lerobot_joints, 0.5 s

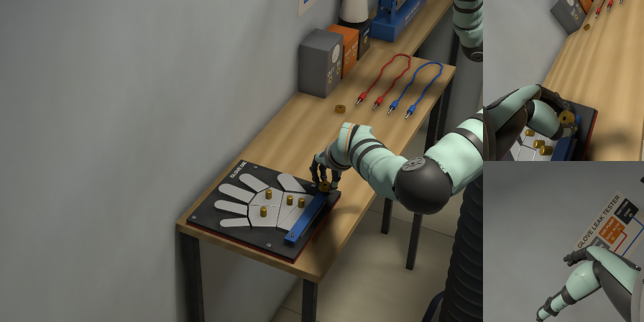R joints 44 15 -14 138 26 -91 148, 480 -72 481, 59 79 17, 81 -59 -5, 81, tips 13 -10 103, 18 89 104, 3 89 105. L joints 37 74 -58 115 58 -46 45, 436 261 49, 0 1 -100, -87 50 1, 20, tips 13 -23 104, 20 -54 105, 4 -56 105. Torso joints 280. Base. Camera -45 1471 1096, 40 -69 -60, -87 -49 -2
{"right_j1.pos": 44.0, "right_j2.pos": 14.7, "right_j3.pos": -13.6, "right_j4.pos": 138.0, "right_j5.pos": 26.1, "right_j6.pos": -91.0, "right_j7.pos": 148.4, "right_grip.pos": 100, "right_thumb_x.pos": 12.6, "right_thumb_y.pos": -10.2, "right_thumb_z.pos": 103.3, "right_index_x.pos": 17.8, "right_index_y.pos": 89.0, "right_index_z.pos": 104.3, "right_middle_x.pos": 3.4, "right_middle_y.pos": 89.5, "right_middle_z.pos": 105.3, "left_j1.pos": 37.3, "left_j2.pos": 73.8, "left_j3.pos": -57.9, "left_j4.pos": 115.5, "left_j5.pos": 58.5, "left_j6.pos": -45.7, "left_j7.pos": 44.9, "left_grip.pos": 25, "left_thumb_x.pos": 13.0, "left_thumb_y.pos": -22.9, "left_thumb_z.pos": 104.5, "left_index_x.pos": 19.9, "left_index_y.pos": -54.0, "left_index_z.pos": 105.0, "left_middle_x.pos": 4.3, "left_middle_y.pos": -56.4, "left_middle_z.pos": 105.1, "t1.pos": 280.4, "forward.pos": 0.0, "left.pos": 0.0, "turn_left.pos": 0.0}

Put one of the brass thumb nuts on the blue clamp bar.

{"right_j1.pos": 43.9, "right_j2.pos": 14.7, "right_j3.pos": -13.7, "right_j4.pos": 137.8, "right_j5.pos": 25.9, "right_j6.pos": -90.7, "right_j7.pos": 148.4, "right_grip.pos": 100, "right_thumb_x.pos": 12.6, "right_thumb_y.pos": -10.2, "right_thumb_z.pos": 103.3, "right_index_x.pos": 17.8, "right_index_y.pos": 89.0, "right_index_z.pos": 104.3, "right_middle_x.pos": 3.4, "right_middle_y.pos": 89.4, "right_middle_z.pos": 105.3, "left_j1.pos": 47.0, "left_j2.pos": 69.3, "left_j3.pos": -62.1, "left_j4.pos": 93.8, "left_j5.pos": 127.7, "left_j6.pos": -58.5, "left_j7.pos": -52.7, "left_grip.pos": 6, "left_thumb_x.pos": 12.9, "left_thumb_y.pos": -35.7, "left_thumb_z.pos": 100.6, "left_index_x.pos": 19.0, "left_index_y.pos": -48.5, "left_index_z.pos": 103.5, "left_middle_x.pos": 5.4, "left_middle_y.pos": -48.5, "left_middle_z.pos": 103.2, "t1.pos": 281.0, "forward.pos": -0.1, "left.pos": 0.0, "turn_left.pos": 0.0}
